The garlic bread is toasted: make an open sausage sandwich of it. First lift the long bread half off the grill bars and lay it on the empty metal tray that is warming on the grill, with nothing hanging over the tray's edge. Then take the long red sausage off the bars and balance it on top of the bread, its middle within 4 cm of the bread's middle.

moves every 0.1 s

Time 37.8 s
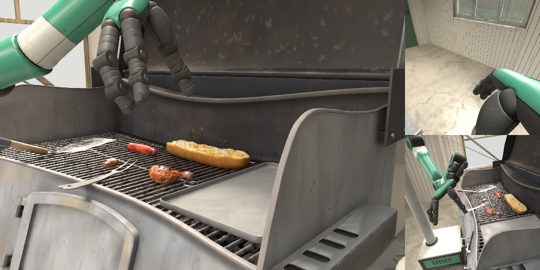C510 R488509375540590483460500408119t521486652i530630654m506630655

hold
Ri499500500m500498500
Ri497500500m500476498
Ri494500500m501446482
Ri493500499m502434454
Rm502453449
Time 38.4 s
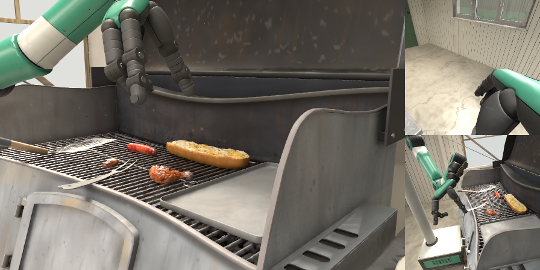C510 R488509375540590483460500408089t521486652i523627654m507564622

Rm502480464
hold
Rm500498492
Ri499499500m500500494
R500500502500499501500t500504501i499495500
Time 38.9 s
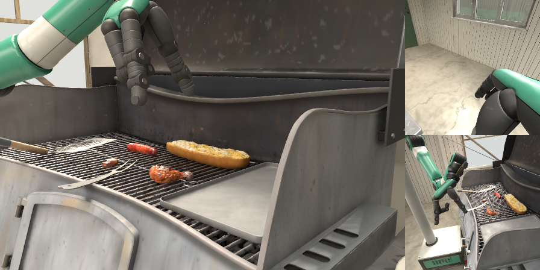C510 R488509375540590483460500408082t521486652i521623655m508554594

R500501506501497501500i500496500
R501503512501493503500t500506501
R502505519502489505500t500503501i500506499
R503506525502486507500t500510502i500499500m500500498
R503506528502485508500t500503500i500505498m500499500
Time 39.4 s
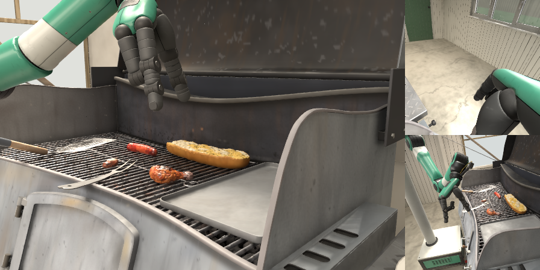C510 R488512385534594492478500402068t522496654i522615657m508555592

R503507530502484508500t500505501i500499500m500500499
R503507530501484508500t500514502i500490501m500500497
R503507530501484508500t500527502i501477501m500500496
R503507530500484508500t500526501i501480500m500500496
R503507530500483508500t501516500i501491499m500500496
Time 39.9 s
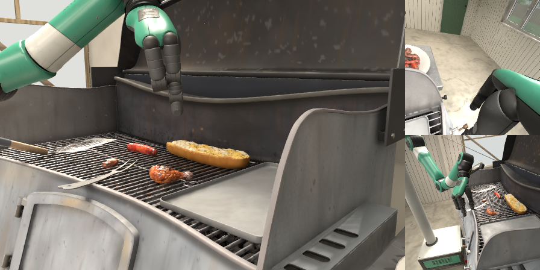C510 R489516403519598501509499400027t522523656i523586659m508554588

R503507530500483508500t500496497i498511497m500500505
R503507530499484508500t500486497i498520497m500500506
R504507531498484507500t499481497i498522496
R504507531498484507500t499481499i499520498
R503508531497484508500t500484500i500517499
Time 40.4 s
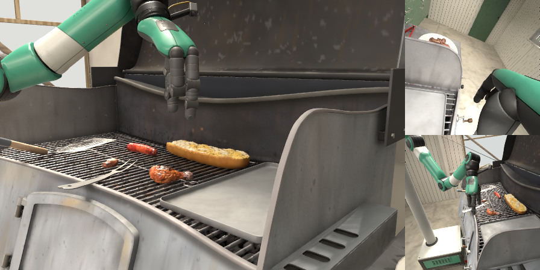C510 R490520418505600502537500407056t521506653i521610655m508554593

R503507531497484507500
R503507532497484507500
R503508532496484507500
R503508532495484506500
R502507532495484506500
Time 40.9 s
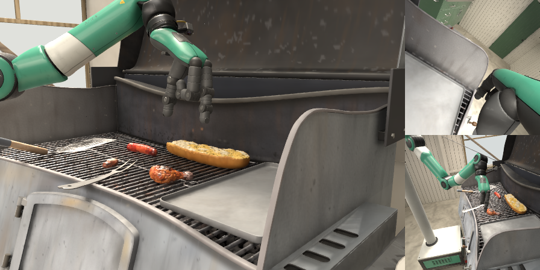C510 R491525437491599491566499425071t521496654i521621655m508555593

R502507532495483506500
R503507532495484505500
R502508532494484505500
R502508532494484504500
R502508533494484504500
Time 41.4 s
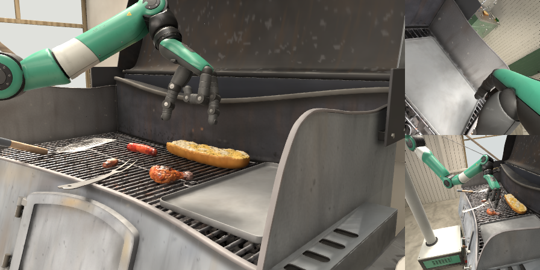C510 R493529455486596476586500450071t522496654i521621655m508555593

R501508533493484504500
R501508532493484503500
R501508532493484503500
R501508533493483502500
R501508533493483501500
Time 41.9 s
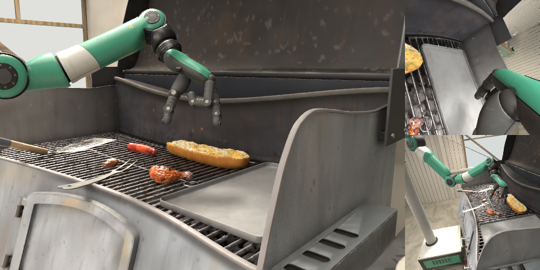C510 R493533472491590458598500480071t522496654i521621655m508555593

R500509532493484501500
R500508532493484501500
R500509532492484500500
R500509532492484499500
R499509531492484499500
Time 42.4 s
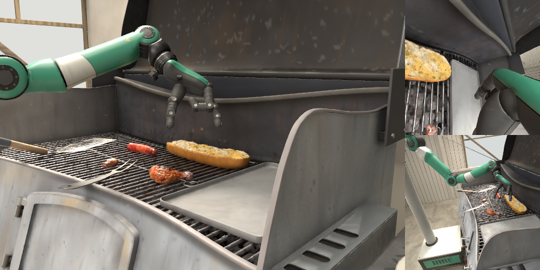C510 R494538490506582443599500510071t522496654i521621655m508555593

R499508531493484499500
R499509532493483499500
R500509531493483498500
R500508531493484497500
R499510531493484496500
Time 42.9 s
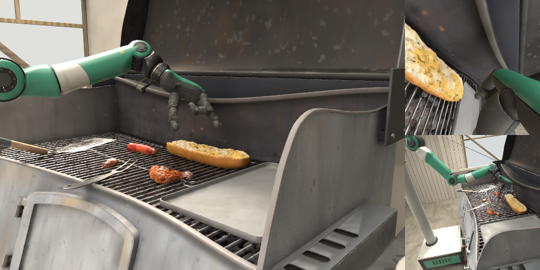C510 R495541505525574437593500538071t522496654i521621655m508555593

R499512530493483496500
R499514530493483496500
R499517530494484495500
R499518528495485495500
R499519526495485495500
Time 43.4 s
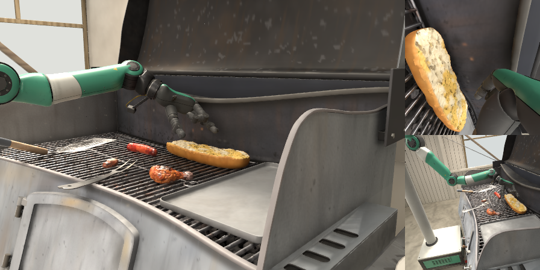C510 R496550524552561440575500566071t522496654i521621655m508555593

R499516520496488496500
R500512512498492498500
R500506506500496499500
R500502502
hold
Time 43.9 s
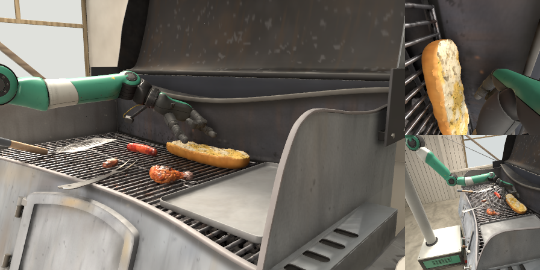C510 R496555529560557444568500574071t522496654i521621655m508555593

hold
R500501500
R502505501
R505509503
R507516503
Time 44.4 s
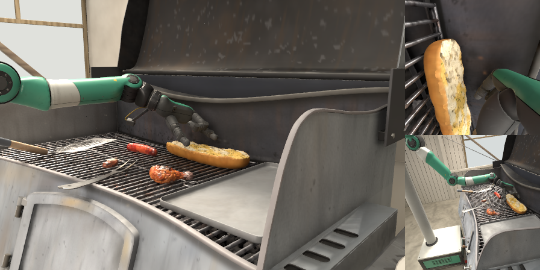C510 R497558530560557444568500573071t522496654i521621655m508555593

R508521503
R506520502
R502516500
R501513499
R501511499t500502500i500498500
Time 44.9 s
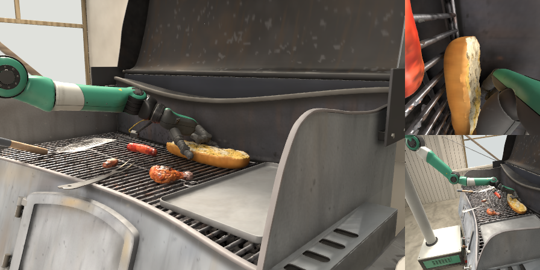C510 R499567530560557444568500573071t522496654i521621655m508555593

R500507499t500507500i500493500
R500503500t500511500i500489500
R500501500t500510500i500490500
Rt500510500i500490500
Rt499501500i500498500m500500499
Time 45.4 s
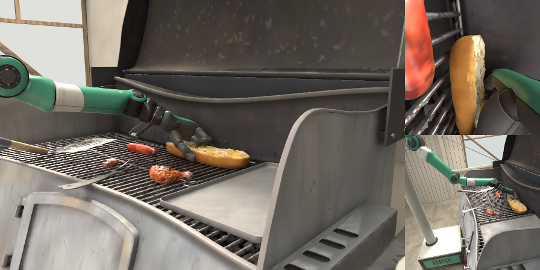C510 R499569530560557444568500574055t522507654i521609655m508555593

Rt500505500i501495500m500500496
Rt500506500i501494500
Rt500507500m500500496
Rt500507500i500493500m500500496
R500495500t500507500i500493500m500500496
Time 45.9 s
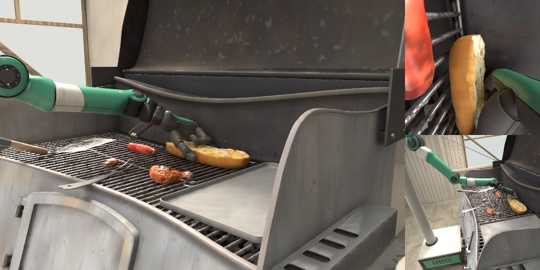C510 R499569530560557444568500573050t521510653i522606655m508555587

R500489500t500507500i500493500m500500496
R499480499t500507500i500493500m500500496
R499473496t500507500m500500496
R498470492t500508500i500493500m500500496
R497471489
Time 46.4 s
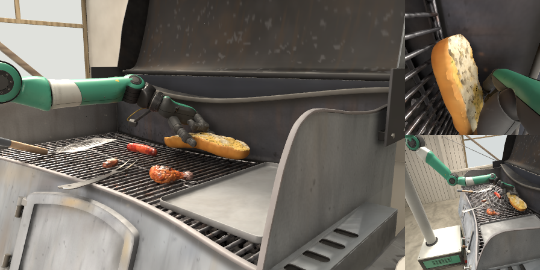C510 R499557528560558445568500574046t522513654i521603655m508555581

R497479490m500501498
R498486494
Rt499504500i500496500m500500501
Ri500497500m500499503
R500499500t500502500i500498500m500499505
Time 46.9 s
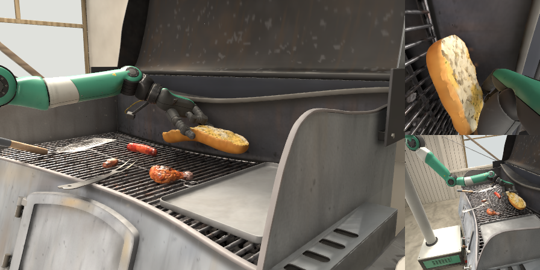C510 R498551525560558445568500574045t521513654i521602655m508555581

Rm500499505
Ri500499500m500500505
Rm500500504
Ri500497500m500500503
Rt500506500i501494500m500500501
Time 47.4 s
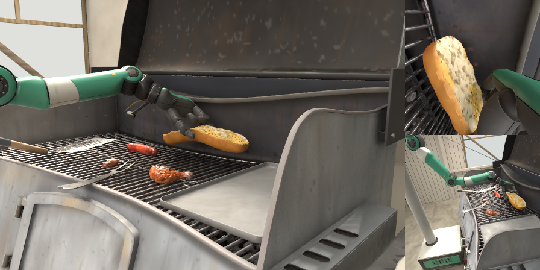C510 R498551525560557445568500574046t522513654i521603655m508554588

Rt500508499i501492499m500500497
hold
Rt499505500i500495500m500500496
Rt499504500m500501497
Rm500500499
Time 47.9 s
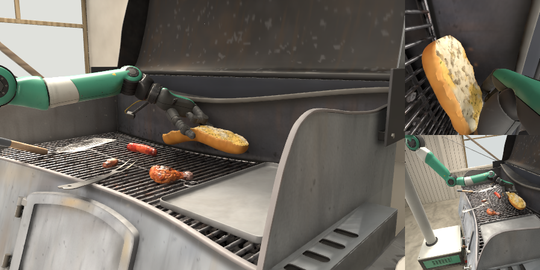C510 R498551525560557445568500574043t522515654i522601655m508555583

R500499499t500503500i500497500m500500502
R502495495500498500500i500498500m500500504
R504490489499496500500t500502500m500500504
R507484478499493500500m500500503
R511481467499490501500i500498500m500500503
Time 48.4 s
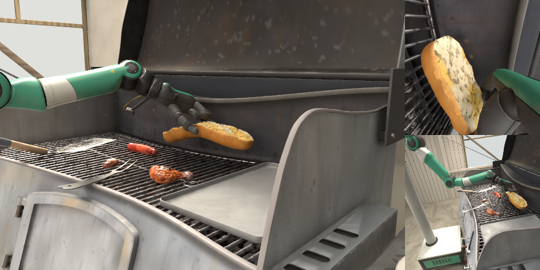C510 R500546518565557449561501579044t522514654i522602655m508554588

R515483458499487501500
R516489452499485501500m500500502
R517495449499485501500
R518499449498485501500m500500501
R518501449498484501500m500500501
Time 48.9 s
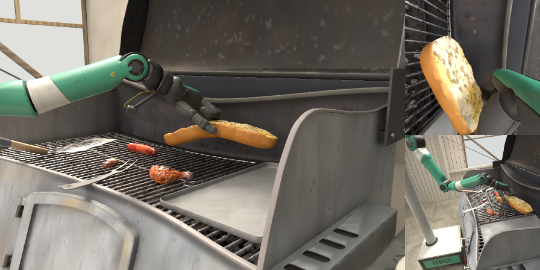C510 R509542495574557466539504592044t522514654i522602655m508554590

R518500449498484500500
R518500450498484500500
R518500450498484501500
R519499449498484501500
R519500449498484500500
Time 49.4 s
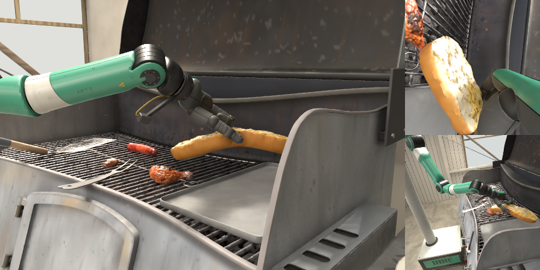C510 R521542464582557491506508599044t522514654i522602655m508554591

R518501450498484500500
R517504452499484500500
R515514458499487500500
R512526468498490500500
R506535484
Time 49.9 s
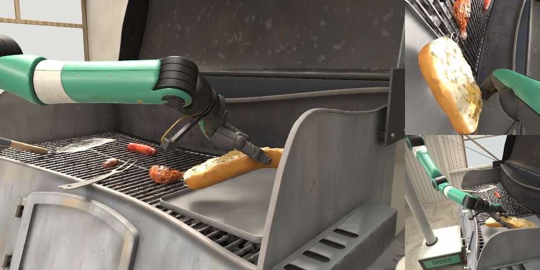C510 R529550443582556510481510598044t522514654i522602655m508554591

R501538495
R499534500
R500525500
R499518501500500501500
R499513501t499502500i500498500m500500501
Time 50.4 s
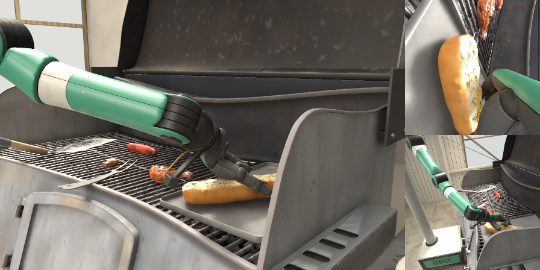C510 R529565443582557510481510598044t522514654i522602655m508554591

R500508500t499497500i499503500
R500503500t499489500i499511500m500500501
Rt500485500i500515500m500500501
Rt500487500i501513500
Rt500493499i501506499
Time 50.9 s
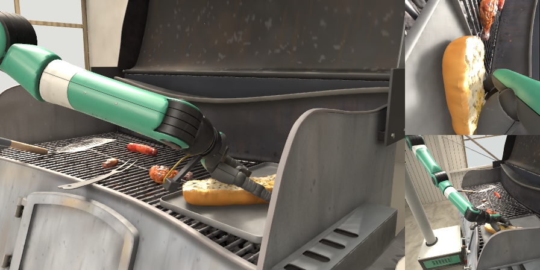C510 R529567443582557510481510598069t521497654i521619655m508554593

Ri500501500
R500499500
R499493500
R497485500
R495473500
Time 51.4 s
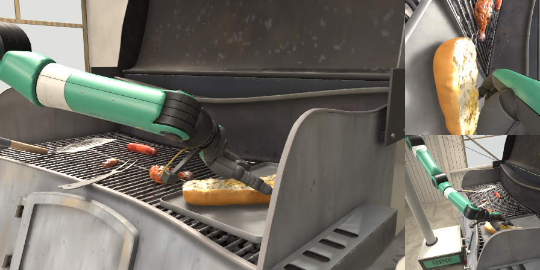C510 R528562443581557510481510598070t521496653i521619655m508554593

R492465503500501500500
R484469515500503500500
R477478527501506500500t500504501i500499500
R473488537502508500500t500509501i500493500
R471497543502510500500t500513500i500489500
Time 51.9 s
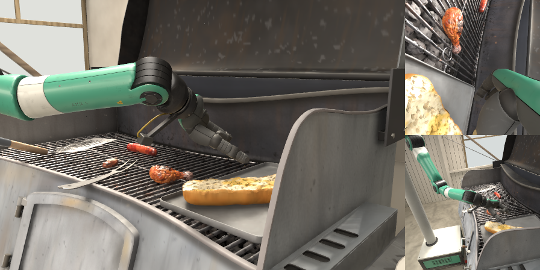C510 R517550455581558502491509599061t521502654i521614655m508554593

R470501547502510499500i500490500
R469501547502510499500t500509500i500490500
R469502546502510500500t500510500i500490500
R470502546502510500500t500510500i500490500
R470501546502510500500t500501500i500499500
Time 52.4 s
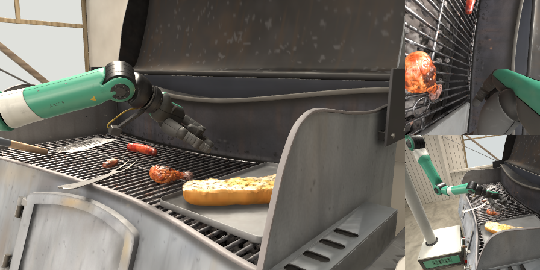C510 R500550480580558487512506599037t521518653i521598655m508554593

R470501545502510500500t500504499i500495499m500500497
R470501545502510500500t500501500i500497500m500500501
R470501545502509500500t500499500i500499500m500500501
R470501545501509499500t500503500i500496500m500500501
R470501545501510499500t500501500i500499500m500500501
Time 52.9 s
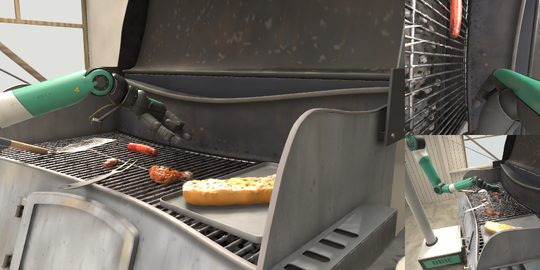C510 R484551502577558475529504596036t521518653i521596655m508554593

R470501545502510500500t500502500i500497500m501500500
R470501545502510500500i500501500m500500501
R470501545502510500500
R470501545502510500500
R471501544502510500500
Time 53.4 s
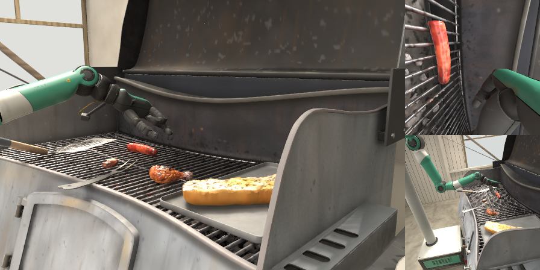C510 R465552529570559460549500587034t521520653i521595655m508554593

R471501544502510499500
R471503544502510500500
R472505542502510500500
R475508538501509500500
R478511534501507500500
